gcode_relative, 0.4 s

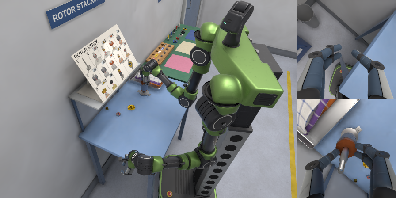R 440 -471 134, 9 -9 -99, -58 81 -12, 37, tips 0 -26 144, 12 29 147, -12 27 146. L 464 262 107, 47 0 -88, 23 -97 12, 24, tips 0 21 146, 12 -20 147, -12 -20 146. Base. Camera 303 767 1153, 6 -71 -70, -99 -10 2

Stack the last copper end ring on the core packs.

T1 G91 G1 X0.1 Y-0.4 Z-0.2 A0.0 B0.0 C0.0 S48.0
T1 M100 (thumb) 0.0 -18.2 3.2
T1 M100 (index) 0.0 15.4 2.2
T1 M100 (middle) 0.0 14.4 1.4
T2 G91 G1 X0.1 Y-0.3 Z0.0
